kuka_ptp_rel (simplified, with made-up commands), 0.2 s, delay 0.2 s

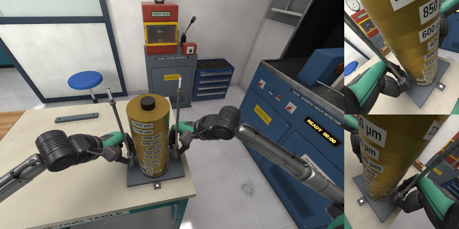R joints 24 46 -31 131 44 -73 33, 410 -91 887, -9 20 -98, 91 41 0, 12, tips 15 31 124, 24 60 125, 5 56 125, -10 43 56, -22 42 51. L joints 30 51 -42 132 42 -66 41, 406 70 883, -7 -23 -97, -91 41 -4, 12, tips 15 -33 125, 25 -61 126, 6 -59 125, -10 -43 56, -22 -42 51. Torso joints 252. Base. Camera 137 -16 1310, 72 -15 -68, -18 -98 2

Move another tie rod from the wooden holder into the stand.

R: PTP_REL {A1 0.67, A2 -0.28, A3 -0.43, A4 -0.13, A5 0.05, A6 -1.32, A7 0.25}
R: GRIP(0.0)
L: PTP_REL {A1 0.00, A2 -0.01, A3 -0.02, A4 0.05, A5 -0.06, A6 -0.04, A7 0.04}
L: GRIP(0.0)
